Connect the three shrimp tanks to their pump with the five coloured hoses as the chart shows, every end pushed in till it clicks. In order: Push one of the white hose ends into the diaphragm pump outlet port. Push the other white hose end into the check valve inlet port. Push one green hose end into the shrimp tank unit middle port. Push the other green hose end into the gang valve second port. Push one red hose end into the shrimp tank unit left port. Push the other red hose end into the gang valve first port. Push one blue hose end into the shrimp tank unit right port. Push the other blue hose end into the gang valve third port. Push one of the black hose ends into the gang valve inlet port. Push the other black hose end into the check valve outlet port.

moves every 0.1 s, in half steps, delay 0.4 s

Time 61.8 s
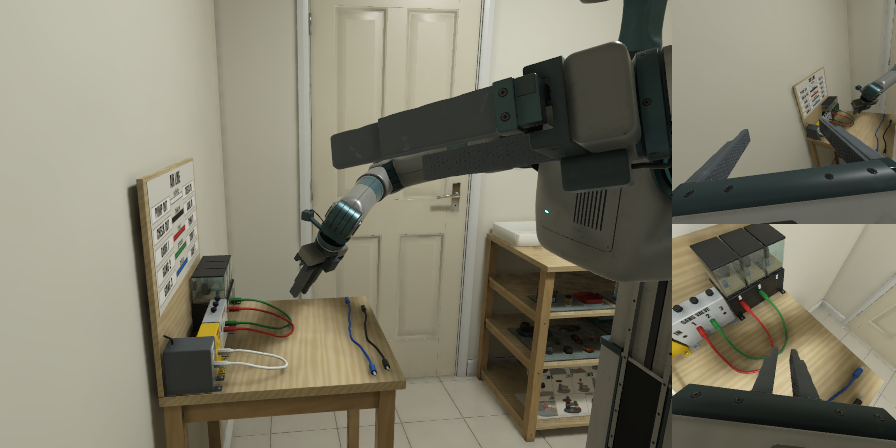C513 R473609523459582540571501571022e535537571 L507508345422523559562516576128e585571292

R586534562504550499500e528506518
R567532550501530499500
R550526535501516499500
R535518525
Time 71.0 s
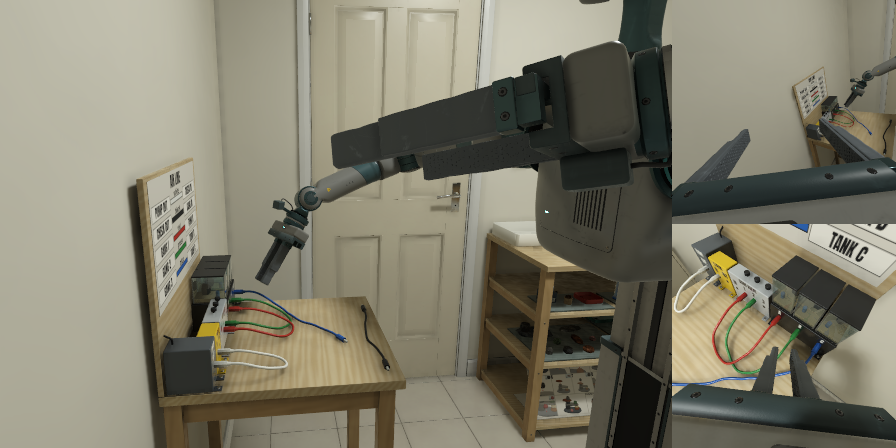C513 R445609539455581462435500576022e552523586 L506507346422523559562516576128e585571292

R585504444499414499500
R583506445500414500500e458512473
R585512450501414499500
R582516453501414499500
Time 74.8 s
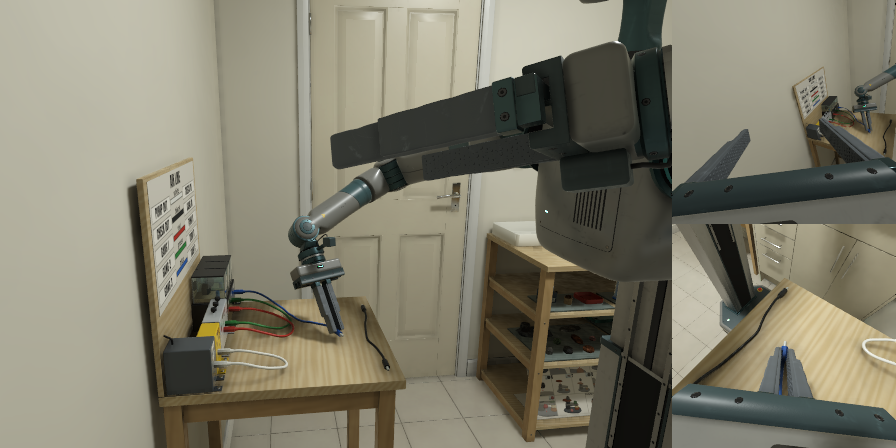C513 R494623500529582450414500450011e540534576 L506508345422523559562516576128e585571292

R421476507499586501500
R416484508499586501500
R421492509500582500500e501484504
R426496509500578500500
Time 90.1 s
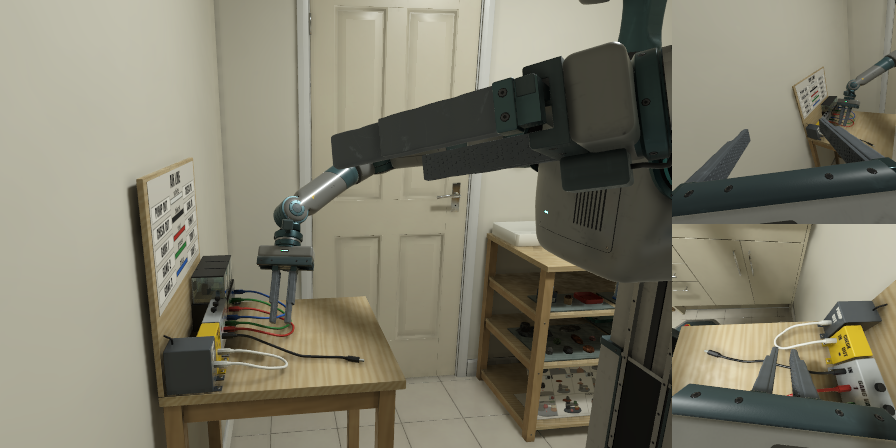C513 R467610477503581441400500495022e526524567 L506508345422523559562516576128e585571292

R561514503500416500500e449508435
R558516506501418501500e452506435
R554516507501424501500
R551518507501434501500
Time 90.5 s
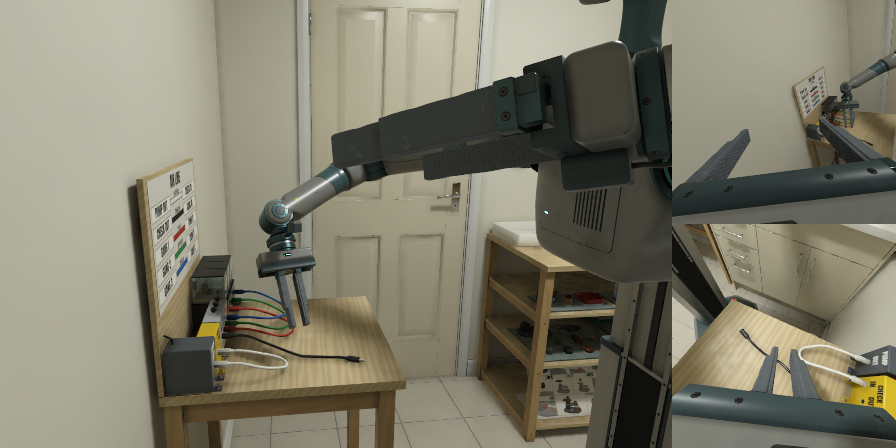C513 R477612477529580448412500452022e521527561 L507507345422523559562516576128e585571292

R548520504501452499500
R547520503501468499500
R537516501500482500500
R527512499
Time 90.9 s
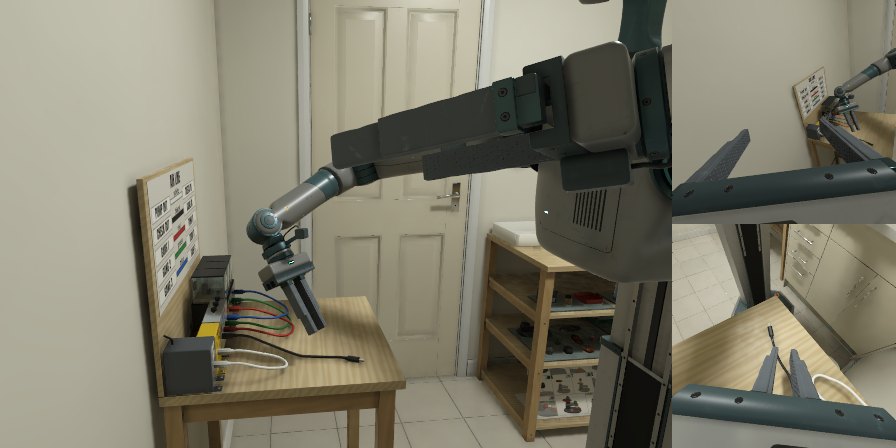C513 R487615478550581468446499416022e514528551 L506508345422523559562516577128e585571292

R516506499
hold
hold
hold
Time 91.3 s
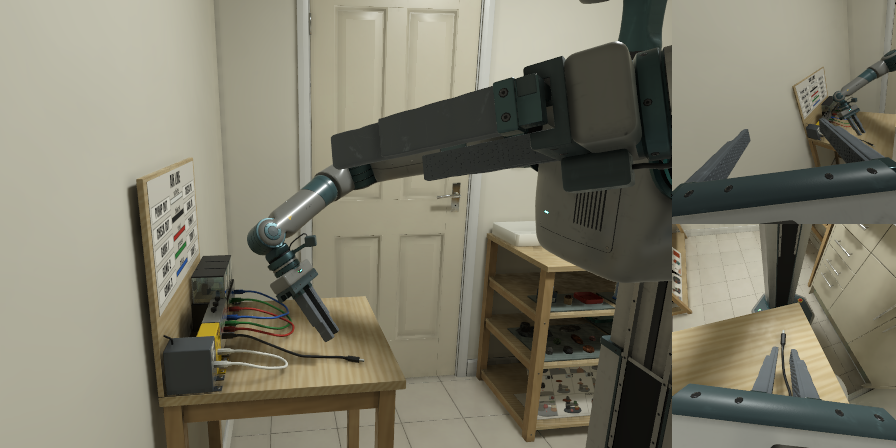C513 R495619478556581481468500405022e512530548 L507508345422523559562516576128e585571292

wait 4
R517512495500498500500
R534526490500496500500
R547542486500494500500
R547548486501494501500
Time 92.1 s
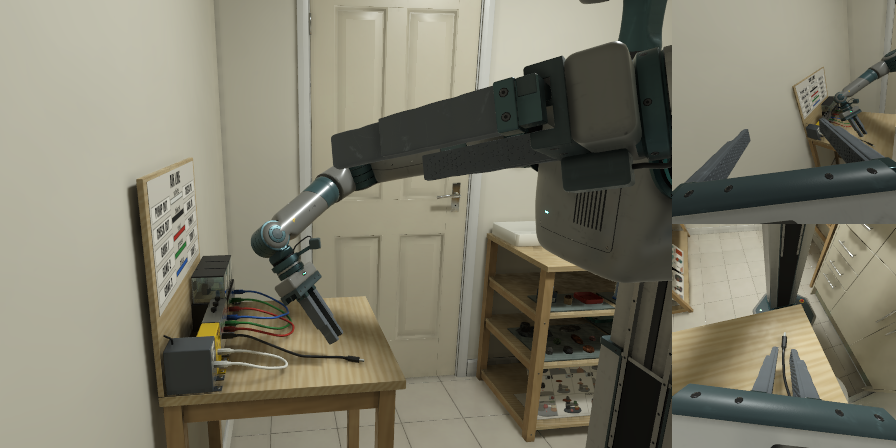C513 R496619478556581481469500405022e512531548 L507508345422523559562516576128e585571292

R537544490
R524534494
R513520499
hold
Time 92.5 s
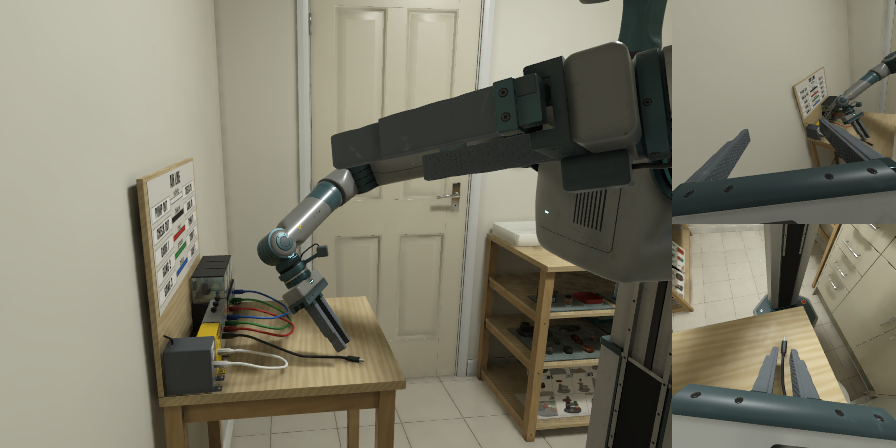C513 R502624476556581483471500404022e512533548 L507508345422523559562516576128e585571292

hold
R501500501500500500478
hold
hold
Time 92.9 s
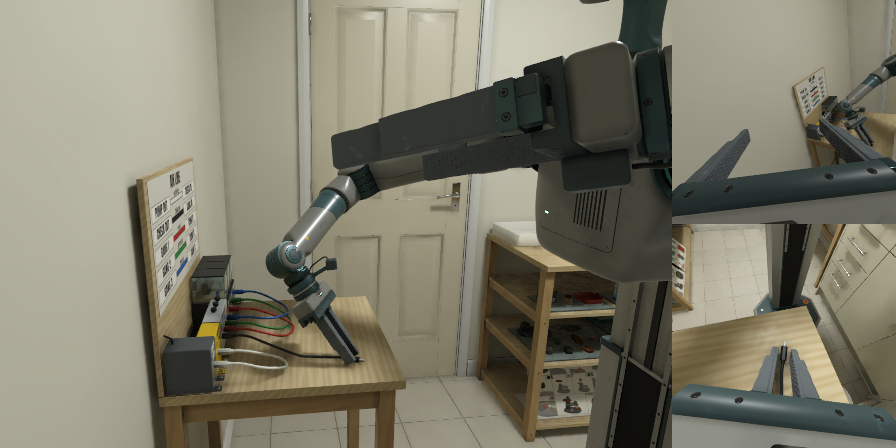C513 R506630475556581484472500404022e513537547 L507508345422523559562516576128e585571292

hold
R500498503
R497486503e494488497
R491470503500504500500
R476454498500520500500
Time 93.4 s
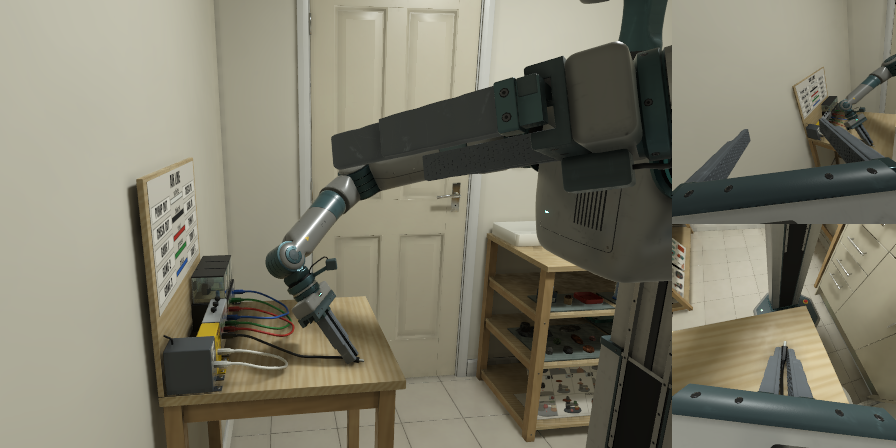C513 R506630475557581484472500404011e513537547 L507508345422523559562516576128e585571292

R463446493500540500500
R455446490500560500500
R454452492497574500500
R452462490497580500500
R448468492499582501500e541478558
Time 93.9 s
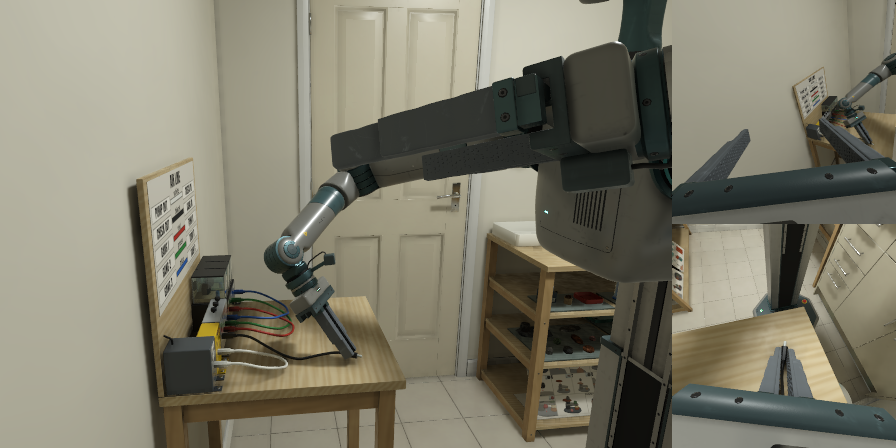C513 R504626475556581482469501405011e513534548 L506508345422523559562516576128e585571292

R445472492500582500500
R441476493500584500500
R438482493500584500500
R436488494499582501500
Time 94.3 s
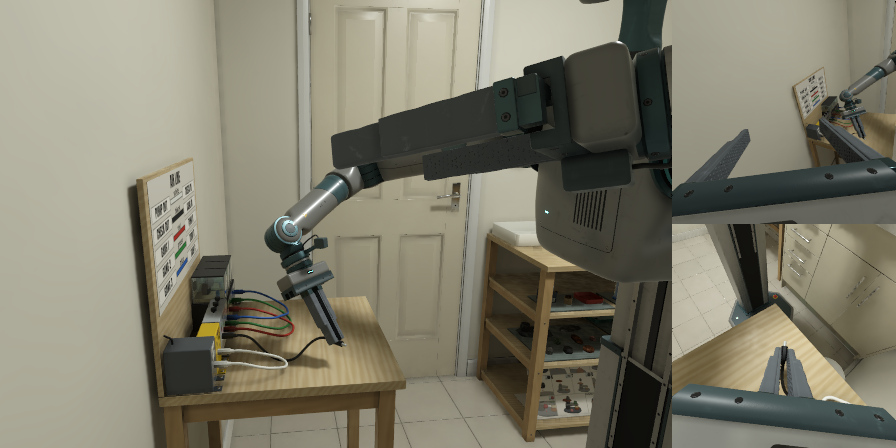C513 R495618473544581461434500425011e519530557 L507508345422523559562516576128e585571292

R436492497499582501500
R436496500499582501500e511476514
R439496500499576501500e498468504
R446496501500568500500
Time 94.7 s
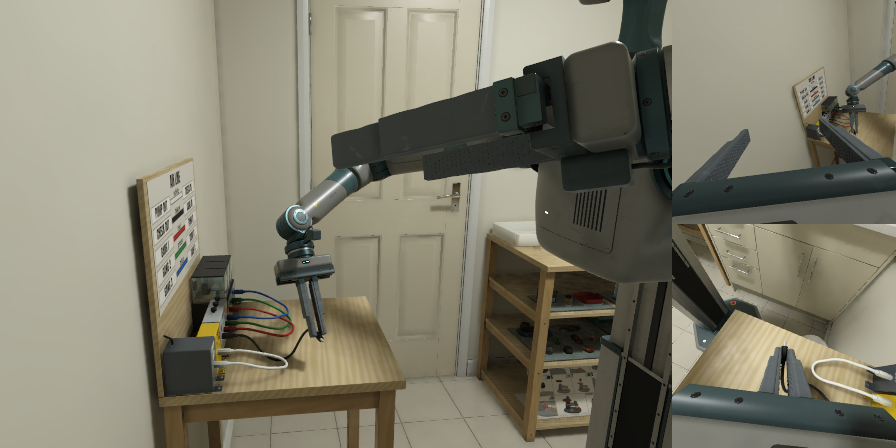C513 R483614471516581444404501473011e527526567 L507508345422523559562516576128e585571292

R452498502500564500500e496492498
R453498503500562500500e502526496
R453500503500564500500e510552499
R446498507499570501500e511568495
